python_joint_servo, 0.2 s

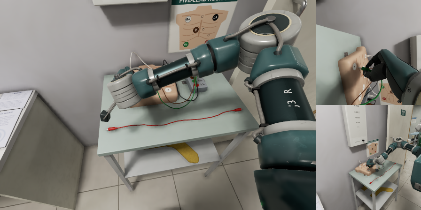R joints 103 22 -113 114 34 -78 62, 575 7 119, 46 -43 -78, 81 57 16, 3, tips 17 33 125, 16 57 125, 7 45 66, -10 42 59, -22 41 53. Torso joints 611. Base. Head -10 50. Camera 130 -15 528, 63 -11 -77, -17 -99 0
arm.servo_j([1.796, 0.389, -1.965, 1.986, 0.585, -1.364, 1.077])
arm.gripper.move(0.003)
arm.move_thumb(0.017, 0.033, 0.125)
arm.move_index(0.016, 0.057, 0.125)
arm.move_middle(0.007, 0.045, 0.066)
arm.move_ring(-0.010, 0.042, 0.059)
arm.move_little(-0.022, 0.041, 0.053)
torso.move(0.611)
base.move(0.000, 0.000, 0.000)
head.move(-0.173, 0.872)

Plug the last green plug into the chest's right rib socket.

arm.servo_j([1.810, 0.258, -2.008, 1.877, 0.648, -1.444, 0.944])
arm.gripper.move(0.000)
arm.move_thumb(0.017, 0.039, 0.123)
arm.move_index(0.017, 0.052, 0.124)
arm.move_middle(0.007, 0.044, 0.067)
arm.move_little(-0.021, 0.041, 0.053)
